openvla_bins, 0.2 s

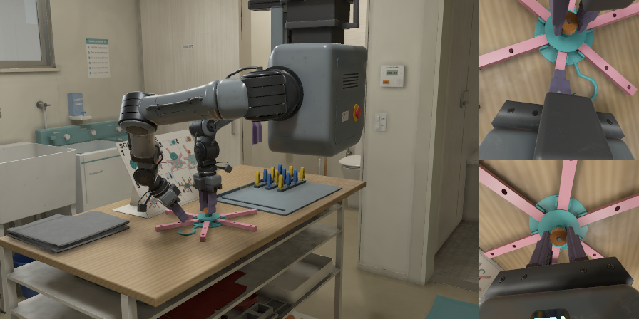R -110 171 1656, 1 98 20, 73 13 -67, 29. L -192 195 1617, 52 74 43, 47 17 -87, 0. Base. Camera 542, -1 -98 -20

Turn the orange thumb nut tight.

127 125 128 127 128 129 119 128 128 128 128 128 128 0 128 128 128
